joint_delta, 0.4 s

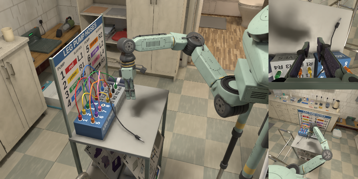R joints 62 111 -81 95 128 -95 38, 684 -33 132, -14 24 -96, 2 97 24, 22. Torso joints 599. Camera 479 859 858, 17 -78 -60, -98 -20 -1

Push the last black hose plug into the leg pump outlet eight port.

R451450497549581522693500 T498
